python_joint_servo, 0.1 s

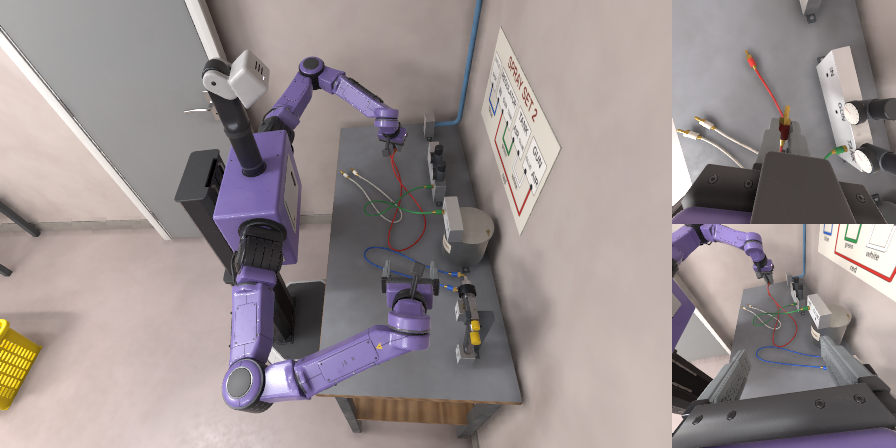R joints 149 97 43 111 122 86 -93, 436 -286 330, 16 89 -42, 99 -16 5, 94. L joints 123 65 52 118 42 103 -101, 486 353 172, 22 36 -91, 87 -50 1, 15. Torso joints 733. Base. Camera 341 -735 1080, -8 63 -77, 99 -2 -12
right.servo_j([2.598, 1.693, 0.751, 1.938, 2.122, 1.495, -1.631])
right.gripper.move(0.094)
left.servo_j([2.142, 1.141, 0.912, 2.067, 0.731, 1.805, -1.756])
left.gripper.move(0.015)
torso.move(0.733)
base.move(0.000, 0.000, 0.000)

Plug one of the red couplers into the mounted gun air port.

right.servo_j([2.597, 1.694, 0.750, 1.939, 2.121, 1.494, -1.632])
left.servo_j([2.192, 1.043, 1.020, 2.176, 0.806, 1.914, -1.767])
left.gripper.move(0.000)
torso.move(0.734)
